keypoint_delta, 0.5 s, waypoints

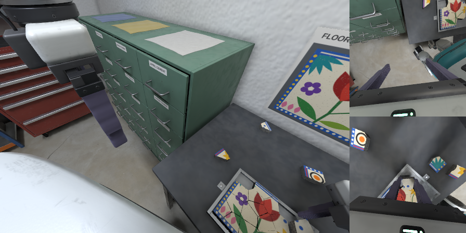R 352 440 20, 0 100 0, -25 0 -97, 44. L -144 193 182, 0 100 0, 63 0 -77, 128. Base. Camera 500, 0 72 69, 100 0 0

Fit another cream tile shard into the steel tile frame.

R500509500497500491503500509 L500500500 B500500500
